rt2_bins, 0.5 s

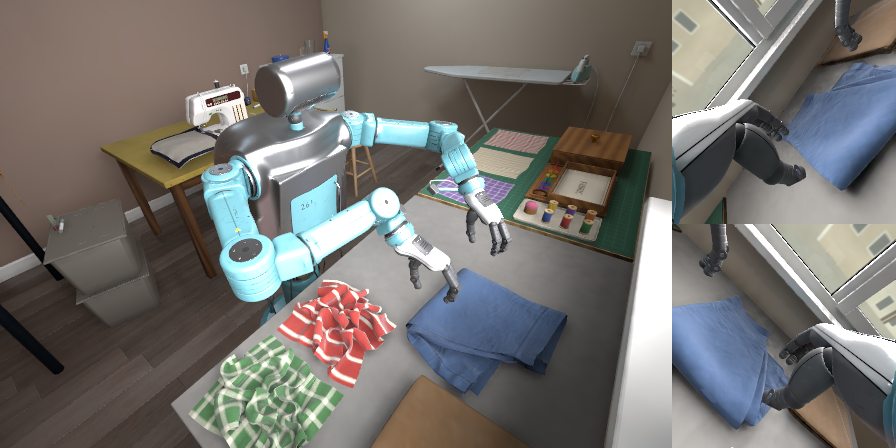R 590 -79 922, 16 0 -99, 99 6 15, 56, tips 15 12 124, 21 82 125, 4 83 125. L 618 135 922, 15 -3 -99, -92 35 -15, 55, tips 15 -12 124, 21 -82 126, 4 -82 126. Base. Camera 780 -563 1461, -57 58 -58, 75 66 -7

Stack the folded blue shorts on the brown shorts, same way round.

0 93 126 125 130 135 128 82 128 125 128 128 132 128 128 131 128 94 128 125 127 136 129 84 128 132 128 128 125 128 128 125 128 128 128 128
